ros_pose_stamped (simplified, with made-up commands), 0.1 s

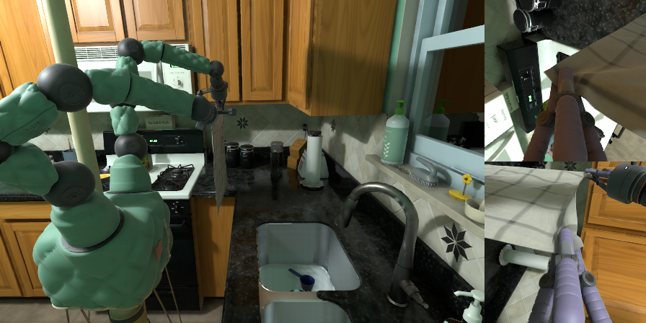R 336 282 701, 3 97 -24, -56 22 80, 4. L 337 613 700, 0 63 -78, 50 -67 -54, 4. Camera 483 -767 842, -3 95 -30, 100 2 -2
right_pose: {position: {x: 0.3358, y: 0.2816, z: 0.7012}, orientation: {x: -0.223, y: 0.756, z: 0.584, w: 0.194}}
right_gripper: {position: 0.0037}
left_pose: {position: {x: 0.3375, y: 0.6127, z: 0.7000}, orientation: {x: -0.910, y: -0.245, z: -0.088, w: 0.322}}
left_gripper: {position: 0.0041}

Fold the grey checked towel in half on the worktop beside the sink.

right_pose: {position: {x: 0.3678, y: 0.2860, z: 0.6932}, orientation: {x: -0.228, y: 0.755, z: 0.586, w: 0.189}}
right_gripper: {position: 0.0000}
left_pose: {position: {x: 0.3683, y: 0.6174, z: 0.6927}, orientation: {x: -0.906, y: -0.248, z: -0.100, w: 0.328}}
left_gripper: {position: 0.0001}
